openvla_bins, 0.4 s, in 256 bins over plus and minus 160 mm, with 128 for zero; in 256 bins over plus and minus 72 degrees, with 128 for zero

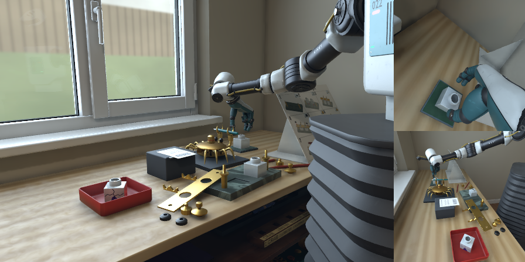R 186 -9 1329, 1 98 17, 82 -11 57, 62, tips 15 8 124, 23 85 125, 7 86 125, -10 40 66, -21 39 59. Base. Camera 317, -2 -98 -18

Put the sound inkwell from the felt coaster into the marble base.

128 128 128 128 128 128 166 128 128 128 128 128 128 128 128 128 128 128 128 128 128 128 128 128 128
